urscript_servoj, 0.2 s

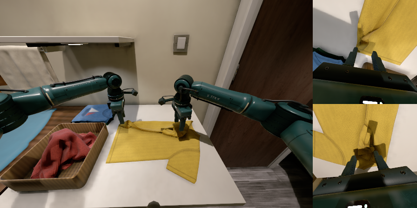R joints 87 29 -80 90 -95 99 -40, 502 -120 76, 3 -3 -100, 98 17 3, 52. L joints 96 32 -94 78 95 -88 -35, 551 168 76, 3 -3 -100, -99 -16 -3, 43. Torso joints 256. Base. Head -1 31. Camera 119 -2 427, 85 -2 -52, -2 -100 0
servoj([1.5155, 0.5058, -1.3911, 1.5642, -1.6612, 1.7298, -0.7014]) # right
rq_move(135) # right
servoj([1.6794, 0.5564, -1.6374, 1.3636, 1.6589, -1.5389, -0.6067]) # left
rq_move(156) # left
set_torso([0.256])
set_base([0.000, 0.000, 0.0000])
set_head([-0.0202, 0.5479])

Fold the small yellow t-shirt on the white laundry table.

servoj([1.5023, 0.4845, -1.3847, 1.4788, -1.6581, 1.7127, -0.6505]) # right
servoj([1.6639, 0.4972, -1.6427, 1.2522, 1.6561, -1.5651, -0.7728]) # left
set_base([0.000, 0.000, 0.0001])
